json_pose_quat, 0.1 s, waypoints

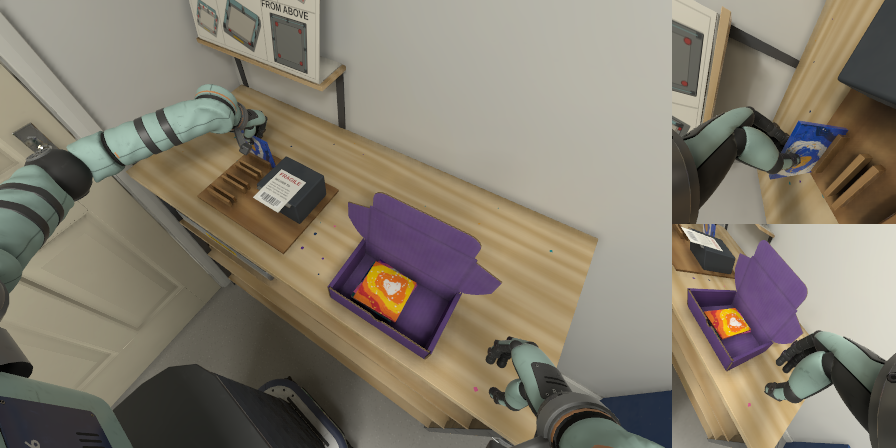R 447 -229 178, -7 12 -99, 88 48 0, 26, tips 13 20 105, 18 59 105, 3 58 105. L 568 466 93, -5 34 -94, -99 -13 0, 5, tips 13 -27 105, 17 -45 106, 3 -45 105. Base. Camera 281 -133 646, 36 40 -84, 68 -73 -6
{"right": {"position": [0.447, -0.229, 0.178], "rotation": [0.060, -0.510, -0.857, -0.035], "gripper": 0.026, "thumb": [0.013, 0.020, 0.105], "index": [0.018, 0.059, 0.105], "middle": [0.003, 0.058, 0.105]}, "left": {"position": [0.568, 0.466, 0.093], "rotation": [0.114, -0.739, 0.651, 0.133], "gripper": 0.005, "thumb": [0.013, -0.027, 0.105], "index": [0.017, -0.045, 0.106], "middle": [0.003, -0.045, 0.105]}, "base": [0.000, 0.000, 0.000]}

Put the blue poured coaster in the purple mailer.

{"right": {"rotation": [0.059, -0.508, -0.859, -0.037], "index": [0.019, 0.060, 0.105], "middle": [0.003, 0.058, 0.106]}, "left": {"position": [0.561, 0.459, 0.163], "rotation": [0.108, -0.710, 0.682, 0.140], "gripper": 0.000, "thumb": [0.016, -0.056, 0.092], "index": [0.017, -0.029, 0.097], "middle": [0.004, -0.035, 0.100]}, "base": [0.000, 0.000, -0.001]}
